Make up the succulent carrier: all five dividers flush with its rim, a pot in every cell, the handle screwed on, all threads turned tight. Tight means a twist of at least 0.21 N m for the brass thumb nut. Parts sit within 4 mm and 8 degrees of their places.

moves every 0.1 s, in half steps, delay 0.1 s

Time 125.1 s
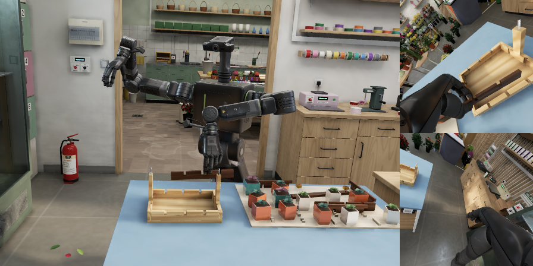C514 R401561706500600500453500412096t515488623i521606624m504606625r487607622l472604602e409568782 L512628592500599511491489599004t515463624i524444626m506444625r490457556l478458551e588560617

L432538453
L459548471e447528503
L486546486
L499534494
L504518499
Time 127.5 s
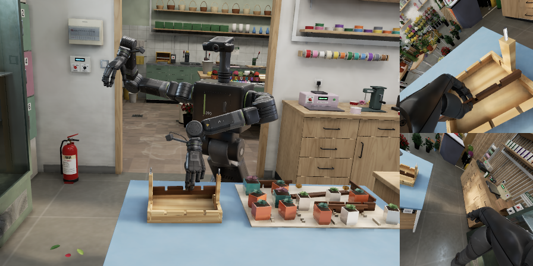C514 R401561706500600500453500412096t515488623i521606624m504606625r487607622l472604602e409568782 L498641582496600507490493599004t515463624i524444626m506444625r490457556l478458551e573569617

hold
L502500500498500502500
hold
hold
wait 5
L504498501500500502500
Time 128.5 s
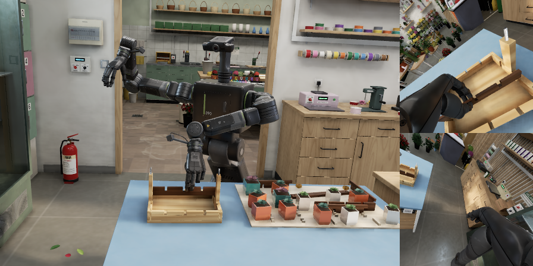C514 R401561706500600500453500412096t515488623i521606624m504606625r487607622l472604602e409568782 L498642581494600504490495599004t515463624i524444626m506444625r490457556l478458551e573569617

L504500501
L504504501
L502508500
L502508500
L502506500
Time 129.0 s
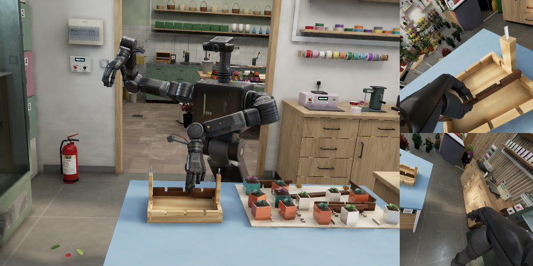C514 R401561706500600500453500412096t515488623i521606624m504606625r487607622l472604602e409568782 L498643582494600504490495599004t515463624i524444626m506444625r490457556l478458551e574570617

hold
hold
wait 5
L504500501
L504502501
L504508501
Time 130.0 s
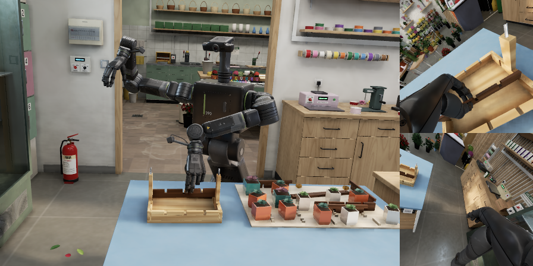C514 R401561706500600500453500412096t515488623i521606624m504606625r487607622l472604602e409568782 L498644582494600504490495599004t515463624i524444626m506444625r490457556l478458551e574570617

L504510501
L504510501
L504510501
L504512503
L504496501
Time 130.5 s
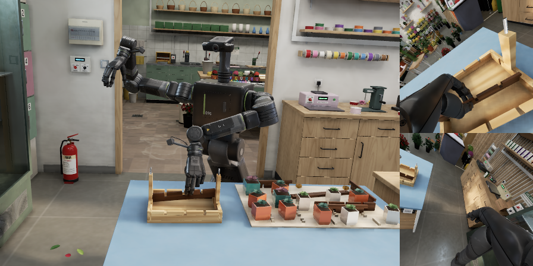C514 R401561706500600500453500412096t515488623i521606624m504606625r487607622l472604602e409568782 L498646581494600504490495599004t516463624i523445626m506444625r490457556l478458551e573572617

L502494500500500500500t499492497i500504498
hold
hold
hold
hold
L504494503499500504500
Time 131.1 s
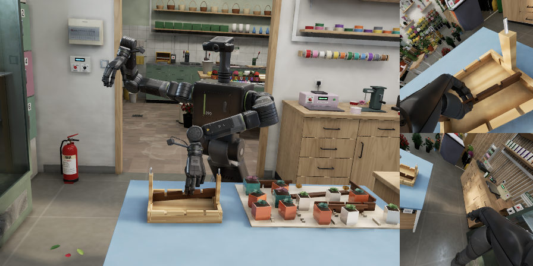C514 R401561706500600500453500412096t515488623i521606624m504606625r487607622l472604602e409568782 L498646581494600504490495599004t515463624i524445625m506444625r490457556l478458551e573572617

L506490503497498508500
L506488501497498508500
L504488501499500508500
L504488503499500508500
L504490501497500508500
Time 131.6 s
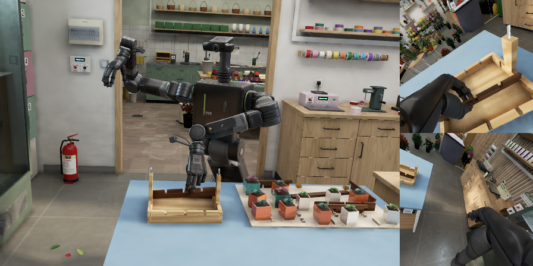C514 R401561706500600500453500412096t515488623i521606624m504606625r487607622l472604602e409568782 L498644582488599503489496599004t515463624i524445625m506444625r490457556l478458551e576571616

L504490501497500508500
L504490501499500508500
L504492501
hold
hold
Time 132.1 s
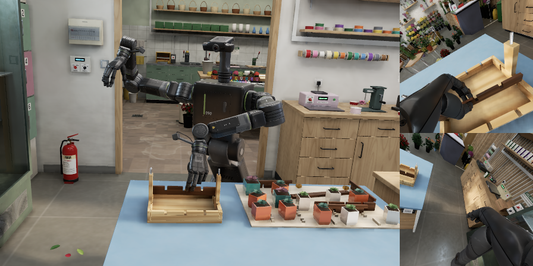C514 R401561706500600500453500412096t515488623i521606624m504606625r487607622l472604602e409568782 L498642582483599501489497599004t515463624i524445625m506444625r490457556l478458551e580571616

hold
hold
L502500500
L502504500
L502508500
L502510500
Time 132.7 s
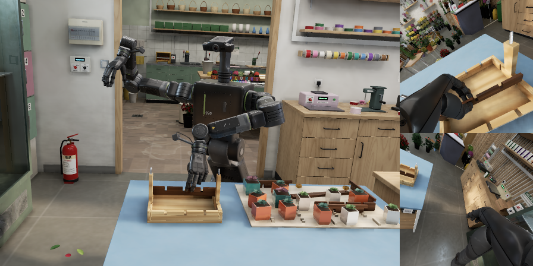C514 R401561706500600500453500412096t515488623i521606624m504606625r487607622l472604602e409568782 L498643582483599501489497599004t515463624i524445625m506444625r490457556l478458551e579571616

hold
L504502501
hold
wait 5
L502494500498498500500
L502490500496498497500
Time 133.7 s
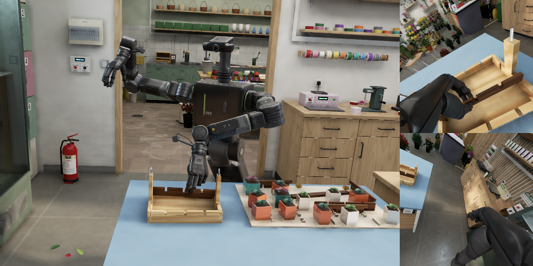C514 R401561706500600500453500412096t515488623i521606624m504606625r487607622l472604602e409568782 L498644582483599501489497599004t515463624i524445625m506444625r490457556l478458551e579572616

L500488500497498496500
L500490500497498496500
hold
L502496500
hold
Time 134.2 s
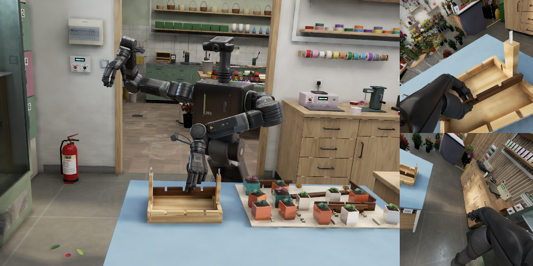C514 R401561706500600500453500412096t515488623i521606624m504606625r487607622l472604602e409568782 L498642582486599498487500599004t515463624i524445625m506444625r490457556l478458551e578571616

hold
L504500501
L504502501
L502506500502500498500
L502508500
L502506500
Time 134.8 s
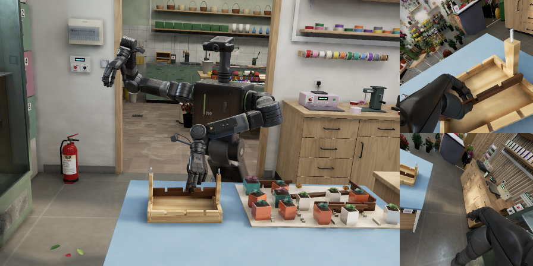C514 R401561706500600500453500412096t515488623i521606624m504606625r487607622l472604602e409568782 L498643582486599499487499599004t515463624i524445625m506444625r490457556l478458551e577572616

hold
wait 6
L504498499500502500500
L503500496
L503500496500502500500
hold
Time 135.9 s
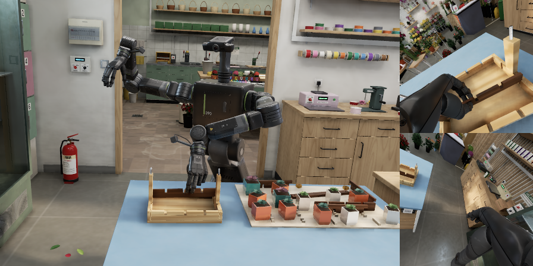C514 R401561706500600500453500412096t515488623i521606624m504606625r487607622l472604602e409568782 L498644581487599499488499599004t515463624i524445625m506444625r490457556l478458551e577572616

hold
L504500503500498502500
L503500506500496502500
L503500506500494500500
L503500506
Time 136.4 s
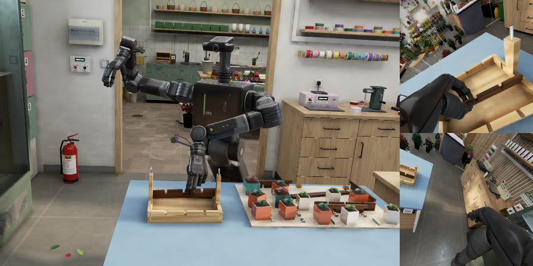C514 R401561706500600500453500412096t515488623i521606624m504606625r487607622l472604602e409568782 L498645581486599499487499599004t515463624i524445625m506444625r490457556l478458551e577573616

Lt500492498i499503500m500505498e492492501
L504500499500502500500
L504500497500504502500
L504506497499502506500
L504506499
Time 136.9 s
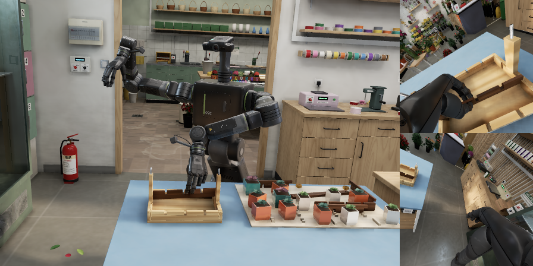C514 R401561706500600500453500412096t515488623i521606624m504606625r487607622l472604602e409568782 L498645582486599499487499599004t515463624i524444626m507444625r490457556l478458551e577572616

hold
Li499504498
hold
hold
hold
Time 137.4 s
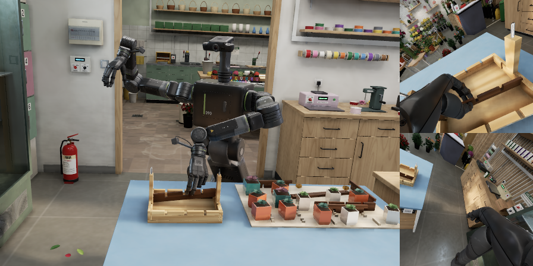C514 R401561706500600500453500412096t515488623i521606624m504606625r487607622l472604602e409568782 L498646581484599499487499599004t515464624i524445626m507444625r490457556l478458551e578573616

hold
L500498500
hold
hold
hold
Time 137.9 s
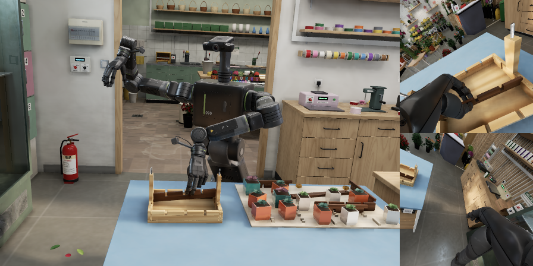C514 R401561706500600500453500412096t515488623i521606624m504606625r487607622l472604602e409568782 L498646581484599499487499599004t515464624i524445625m507444625r490457556l478458551e578573616

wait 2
L502498500498500502500
L504502503t502491497
L504506503
L504508501
L502512500
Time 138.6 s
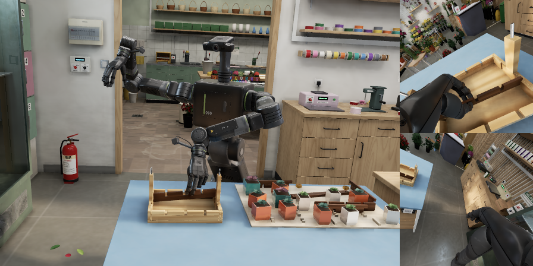C514 R401561706500600500453500412096t515488623i521606624m504606625r487607622l472604602e409568782 L498646581483599497487501599004t515463624i524445625m507444625r490457556l478458551e578573616

L502498500
hold
hold
hold
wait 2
L504494501498500502500
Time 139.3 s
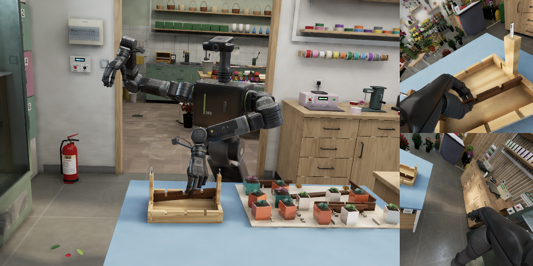C514 R401561706500600500453500412096t515488623i521606624m504606625r487607622l472604602e409568782 L498646582484599498487500599004t516463624i524445625m507444625r490457556l478458551e578573616

L504490503497500506500
L506488503499500508500
L506488501499500508500
L504488501499500508500
L504490501499500508500
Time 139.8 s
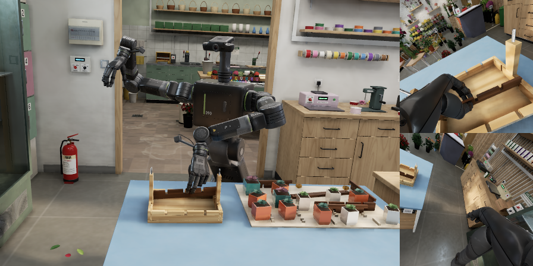C514 R401561706500600500453500412096t515488623i521606624m504606625r487607622l472604602e409568782 L499644582479598496487501599004t516463624i524445625m507444625r490457556l478458551e581573616

L504490501499500508500
L506490503499500506500
L504492503497500504500
hold
hold
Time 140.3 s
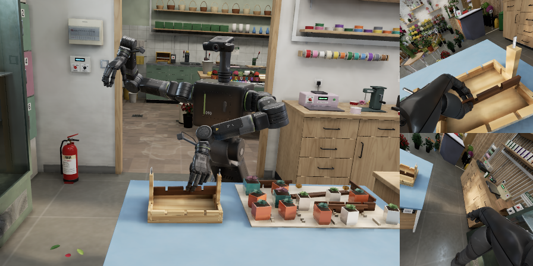C514 R401561706500600500453500412096t515488623i521606624m504606625r487607622l472604602e409568782 L499642582474596495487502599004t516463624i524444625m507444625r490457556l478458551e584573616

L502500500
hold
hold
hold
L504500501
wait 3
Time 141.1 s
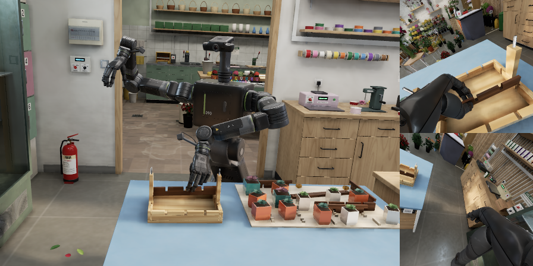C514 R401561706500600500453500412096t515488623i521606624m504606625r487607622l472604602e409568782 L499643582474596495487502599004t516463624i524444625m507444625r490457556l478458551e584573616

L502500500
L502502500502500502500t500492498
L500506500
L502506498
L502506498
L502498500
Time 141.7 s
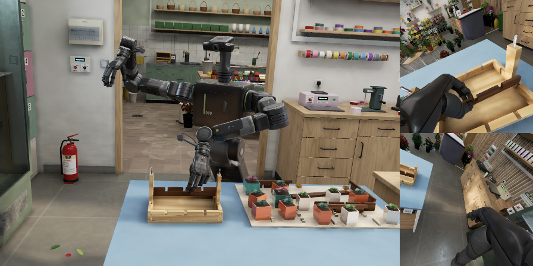C514 R401560706500600500453500412096t515488623i521606624m504606625r487607622l472604602e409568782 L499644582473596495487501599004t516463624i524445625m507444625r490457556l478458551e584574616

hold
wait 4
L504498501
hold
hold
hold
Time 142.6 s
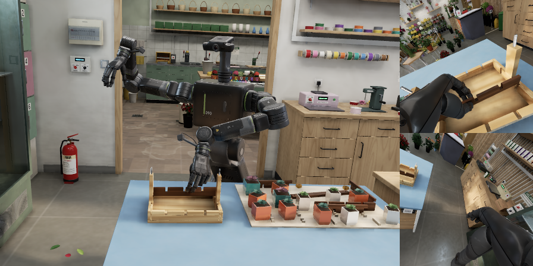C514 R401561706500600500453500412096t515488623i521606624m504606625r487607622l472604602e409568782 L499644582473596495487501599004t515464625i524445625m506444625r490457556l478458551e584574616

hold
L502496498500502500500
L502494498500504500500
L502492498500506500500
hold
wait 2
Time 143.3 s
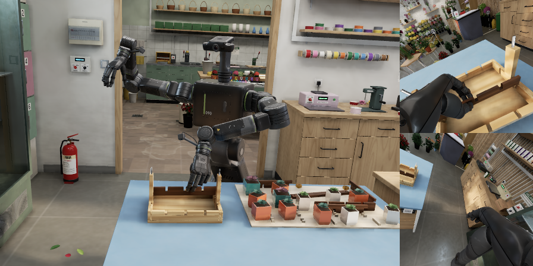C514 R401561706500600500453500412096t515488623i521606624m504606625r487607622l472604602e409568782 L499643582474596496490501600004t515464625i524445625m506444625r490457556l478458551e585573616

L502500500
L502504500
L502508500
L502508502498500500500
L502506502
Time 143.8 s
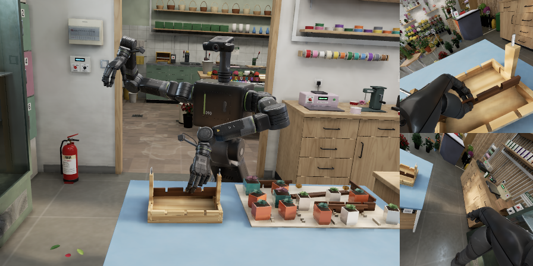C514 R401561706500600500453500412096t515488623i521606624m504606625r487607622l472604602e409568782 L499644582474596496490501600004t515464625i524445625m506444625r490457556l478458551e585574616

hold
hold
hold
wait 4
L500498498
L500498498502500500500
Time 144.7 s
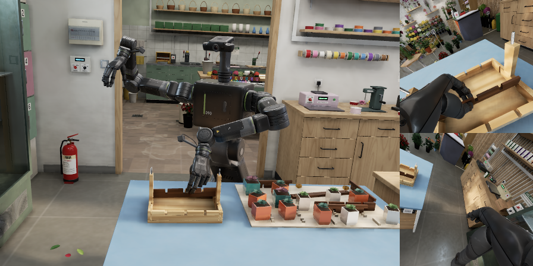C514 R401561706500600500453500412096t515488623i521606624m504606625r487607622l472604602e409568782 L499645582474596495490502599004t515464625i524445625m506444625r490457556l478458551e584574616

L500500498504500503500
L502500498503500504500t500491497i499503499m499503498
L504500499503500506500
L504502499
L504504501
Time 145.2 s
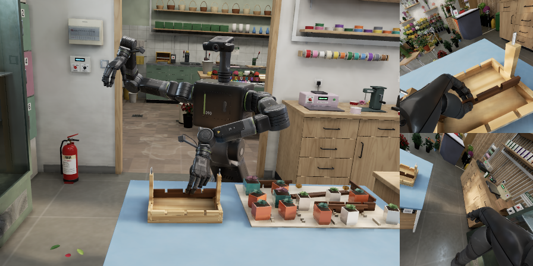C514 R401561706500600500453500412096t515488623i521606624m504606625r487607622l472604602e409568782 L499645582472596497490500600004t515463624i524444625m506444624r490457556l478458551e585575616

L502504500
hold
hold
hold
hold
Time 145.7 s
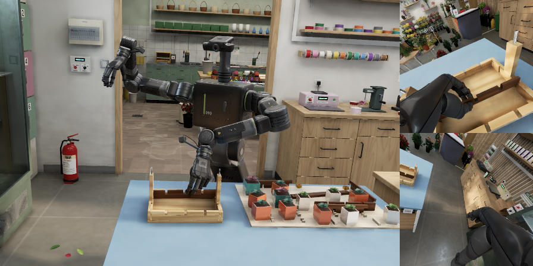C514 R401561706500600500453500412096t515488623i521606624m504606625r487607622l472604602e409568782 L499646582471596498490499600004t515463624i524444626m506444624r490457556l478458551e586576616

hold
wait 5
L502500502496500501500
L502502502494500501500
L504506503
L502508502
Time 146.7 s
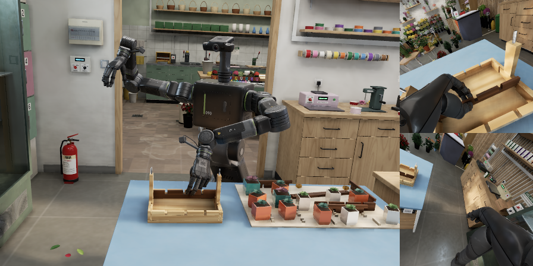C514 R401561706500600500453500412096t515488623i521606624m504606625r487607622l472604602e409568782 L499646582470595496490502600004t515463624i524444626m506444624r490457556l478458551e586576616

L502510500
L502510500
L502508500
L502508500
L502508500
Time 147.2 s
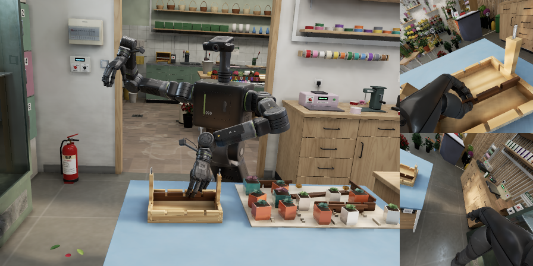C514 R401561706500600500453500412096t515488623i521606624m504606625r487607622l472604602e409568782 L499649582470595495490502600004t515463624i524444626m506444624r490457556l478458551e585578616

L504508501
L504508501
L504508501e496498499
L502508500
L502506500
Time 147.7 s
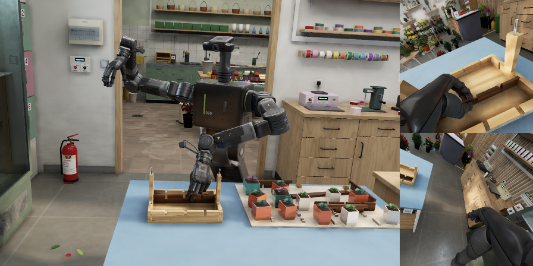C514 R401561706500600500453500412096t515488623i521606624m504606625r487607622l472604602e409568782 L499652582470595495490502600004t515463624i524444626m506444624r490457556l478458551e585579616

hold
L502500500
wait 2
L502500500t500496499i500502500m500501500
L502502500t501500500i500501500m500501500
Lt500501500i500499500m500499500
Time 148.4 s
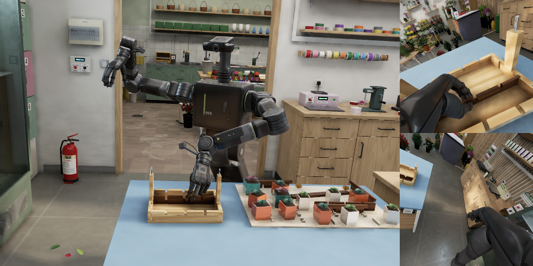C514 R401561706500600500453500412096t515488623i521606624m504606625r487607622l472604602e409568782 L499653582470595495490502600005t515463624i524444626m506443625r490457556l478458551e584579616

L502498500t500502500i500498500m500498500
L502480500t500502500i500497500m500497500
L506456503t500503500i500497500m500497500
L519430513i500496500r500501502l500501501
L537416525i500498500r500504503l501503503e544450502
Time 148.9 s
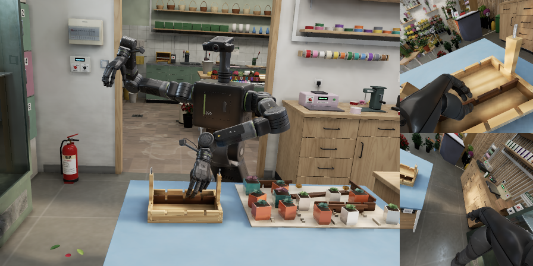C514 R401561706500600500453500412096t515488623i521606624m504606625r487607622l472604602e409568782 L499648582470595495490502599011t515467625i524440626m506440625r490457556l478459551e585577616

L559426542500500498500r500501505l501502505e560452506
L577444556r500501504e577464510
L588470566500500498500m501499501r500499505e581482515
L596488567498500498500r500501505l500499503e586492519
L601494558
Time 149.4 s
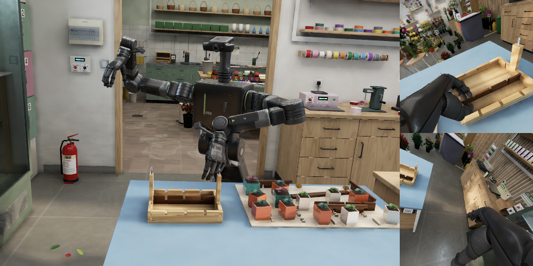C514 R401560706500600500453500412096t515488623i521606624m504606625r487607622l472604602e409568782 L516633596471596494490503599014t515468624i524439626m506439625r490459562l479461556e602568618

L607500548500500498500r500500502l500500502
L610500535498500498500r500500501l500500501
L616500523499500496500l500500501
L616502511499500496500l500500501
L617500503499500496500
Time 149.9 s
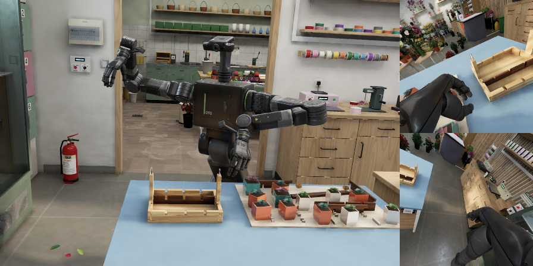C514 R401560707500600500453500412096t515488623i521606624m504606625r487607622l472604602e409568782 L543633606473596493490505599014t515468624i524439626m507439626r490460566l478460559e628570629

L615500497497500496500
L616500493497500494500l501501501
L614502489495500493500
L615500485495500493500e572526626
L613500483493500493500e557528622
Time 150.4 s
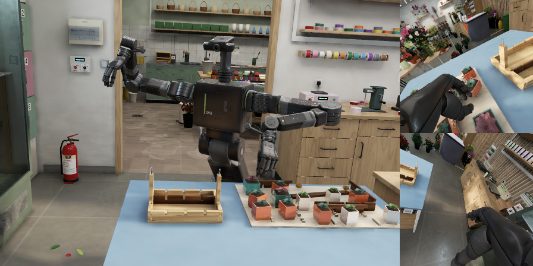C514 R401560707500600500453500412096t515488623i521606624m504606625r487607622l472604602e409568782 L573633605478597489491509599014t515468624i524439626m507439626r490460566l479461560e654575656

L611500480491498491500e544526615
L612500476491498489500e533520605
L612500474491498489500
L610500474489500489500
L612502474489500489500
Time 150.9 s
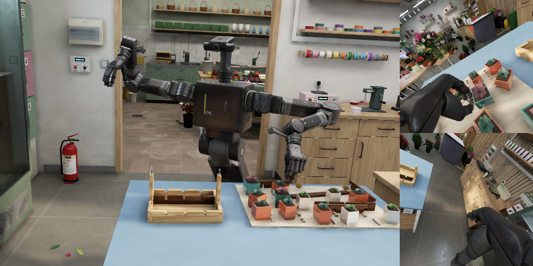C514 R401560707500600500453500412096t515488623i521606624m504606625r487607622l472604602e409568782 L602633600486597482491517598014t515468624i524439626m507439626r490460566l479461560e664581685

L613500472489500489500
L611500472489498489500e503494551
L608500474489498489500e501494540
L610500474491498489500e502490534
L612502474491500491500
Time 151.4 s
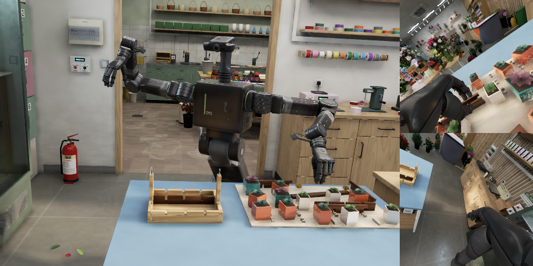C514 R401560707500600500453500412096t515488623i521606624m504606625r487607622l472604602e409568782 L632633594496596473493526596014t515468624i524439626m507439626r490460566l479461560e665579699

L608506474493500493500
L606520476493498493500
L594534476495498493500
L567546483
L536548491
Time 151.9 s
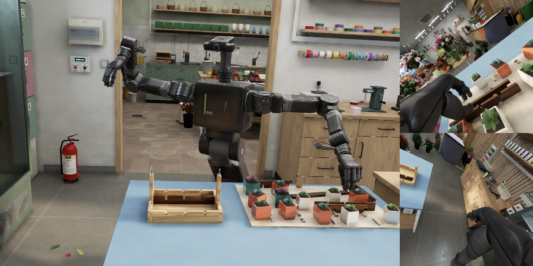C514 R401560707500600500453500412096t515488623i521606624m504606625r487607622l472604602e409568782 L658639589502595468494532595014t515468624i524439626m507439626r490460566l479461560e665573700

L513540496
L500526498
hold
L498502500
hold
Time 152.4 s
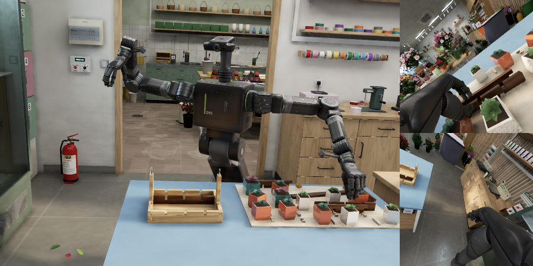C514 R401560707500600500453500412096t515488623i521606624m504606625r487607622l472604602e409568782 L661646588502595468494532594014t515468624i524439626m507439626r490460566l479461560e665577697

hold
hold
hold
L496498497
hold
L496498497
hold
hold
hold
L498500498
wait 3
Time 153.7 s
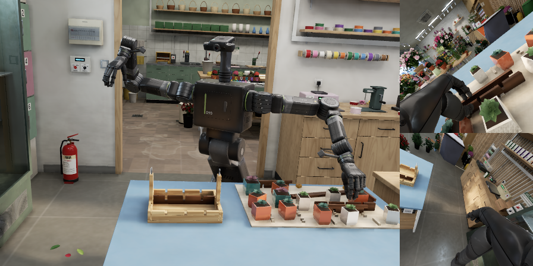C514 R401560707500600500453500412096t515488623i521606624m504606625r487607622l472604602e409568782 L661646588502595468494532595014t515468624i524439626m507439626r490460566l479461560e665577697

L498510498498500500500
L496522497
L496526497
L496524497500502500500t500497500i500505500m500504500
L498518498t500495500i500507500m500506500
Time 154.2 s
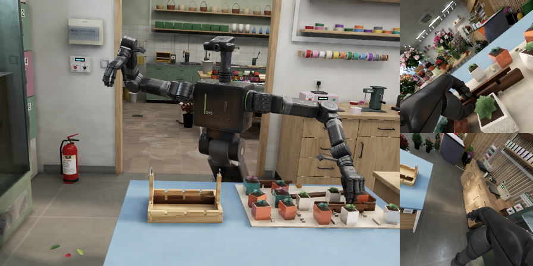C514 R401560707500600500453500412096t515488623i521606624m504606625r487607622l472604602e409568782 L661650588502594467494533594014t515468624i524439626m507439626r490460566l479461560e665581697

L498510500t500495500i499507500m500506500
L498504500t500495500i499507499m500506500
Lt500499500i499504499m500502500
Lt500494498i499505498m499503498l500500499
Lt501489496i499506498m499504497r500500497l500500497
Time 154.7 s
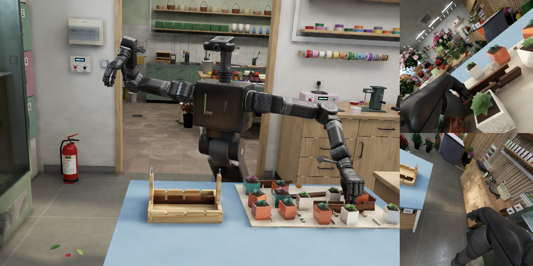C514 R401560707500600500453500412096t515488623i521606624m504606625r487607622l472604602e409568782 L661652588502594467494533594005t515465625i524445626m507445626r490460566l479461560e665583697

Ll501500497
Lr500500497
Lr500500497l501499497
Lr500500497
Lr500500497
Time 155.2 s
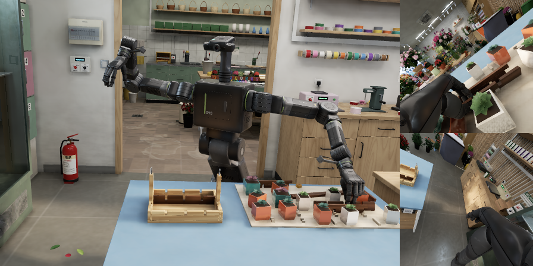C514 R401560707500600500453500412096t515488623i521606624m504606625r487607622l472604602e409568782 L661653588502594467494533594004t515464624i525445626m506445625r490460562l479461556e665583697

L498488498i498506497r500500497l500500498
L498468498
L492440497r500499497l500500498
Re502500500 L481416493e503454508
L460406485
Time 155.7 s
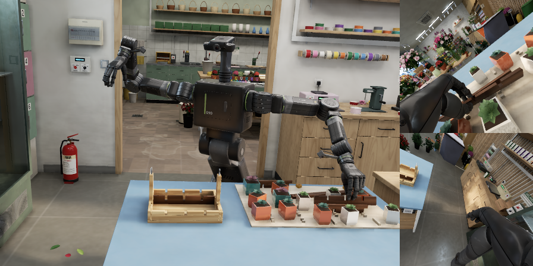C514 R402560707500600500453500412096t515488623i521606624m504606625r487607622l472604602e409568782 L660644587502594467494533594004t515464624i524446626m506445625r491460558l479460553e665578697

L437412476r499499499l500499499
L416428467502500500500
L402450461
L395470458r500498499l500499499
L391484455
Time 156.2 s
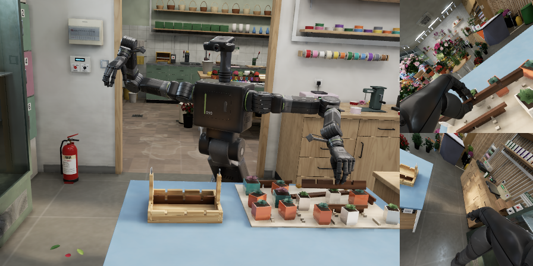C514 R401560707500600500453500412096t515488623i521606624m504606625r487607622l472604602e409568782 L641627580502595468494532595004t515464624i524446626m506445625r490459557l479459552e665574693

L389494457502500498500
L389502457
L387504457502500500500
L389506457502498500500
L389508457504498501500
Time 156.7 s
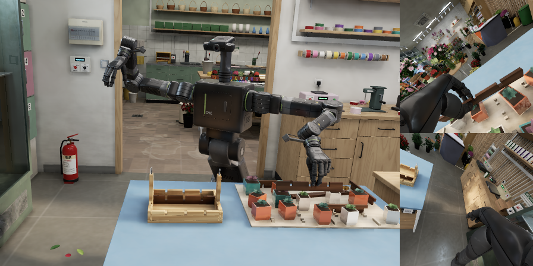C514 R401560707500600500453500412096t515488623i521606624m504606625r487607622l472604602e409568782 L614626569502595469494531595004t515464624i524446626m506445625r490457556l478458551e661576671

L389508457
L387506457502500500500
L388506459502500500500
L386506463504500501500e421490411
L387506467504500501500
